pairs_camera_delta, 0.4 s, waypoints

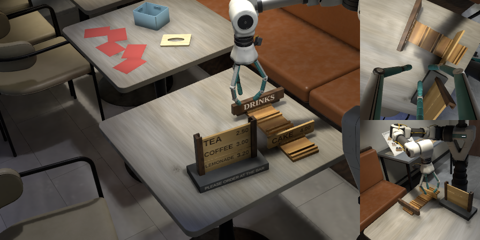R 212 -74 1877, 8 80 60, 36 54 -77, 51, tips 0 -32 199, 27 16 199, -28 16 199. Camera 2005, -9 -79 -60

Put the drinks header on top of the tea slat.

position x=+68 y=-26 z=+153 rotation rx=+0.2 ry=-2.8 rz=-2.6 grip=+1 thumb thumb_x=+0 thumb_y=+0 thumb_z=+1 index index_x=+0 index_y=+0 index_z=+0 middle middle_x=+0 middle_y=+0 middle_z=+0
